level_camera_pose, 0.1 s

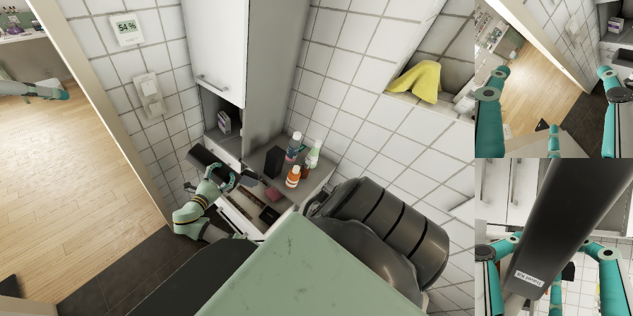R -58 597 470, 42 15 90, 47 -88 -8, 71, tips 0 -58 145, 30 21 146, -29 22 146. L -390 156 288, -28 57 77, 96 15 24, 142, tips 0 82 147, 71 -41 147, -71 -41 147. Camera 664, 0 73 68, 100 0 0
R486649368542515590547412492071t500500500i500500500m500500500 L402539322472557577596515524142t500500500i500500500m500500500

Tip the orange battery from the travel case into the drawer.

R488648369541523588563423490057t500532496i487480493m517473489 L402539322472558577596515524142
